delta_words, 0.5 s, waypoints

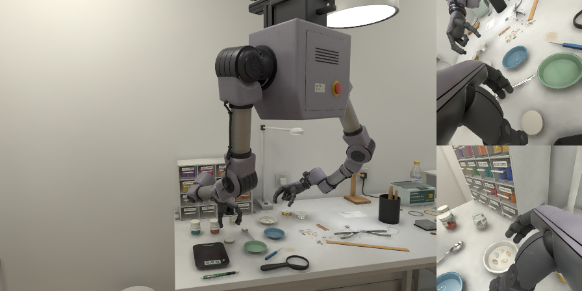R 311 474 1335, -53 71 -47, -66 0 75, 70, tips 15 4 125, 24 89 125, 5 89 125, -11 40 66, -27 38 60. L 36 497 1148, 0 100 0, -92 0 -40, 64, tips 15 -7 124, 24 -86 125, 5 -86 125, -11 -40 66, -27 -38 59. Base. Camera 1332, 0 13 99, 100 3 0

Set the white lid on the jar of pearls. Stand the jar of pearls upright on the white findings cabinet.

R left 112 down 8 away 3 tipaway 3 cw 28 tipleft 14t500500499i500500500m500501500r500500500l500500500 L right 0 open 1t500500500i500500500m500500500r500500500l500500500 B500500500
